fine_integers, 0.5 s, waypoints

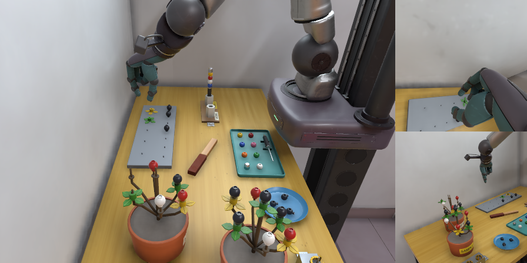R 504 102 189, 1 -5 -100, 83 -56 4, 13, tips 15 27 124, 15 67 125, 6 44 74, -10 40 66, -22 39 60. Camera 382 782 522, -2 -84 -54, -100 0 3
50390,10233,18923,27297,14495,-285,1278,1501,2743,12408,1521,6663,12537,635,4378,7375,-1003,4023,6577,-2166,3879,5965

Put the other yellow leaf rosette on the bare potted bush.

51906,-8637,11245,29598,10361,-46,1282,1509,2750,12409,1490,6661,12532,637,4396,7331,-1007,4012,6514,-2112,3947,5890
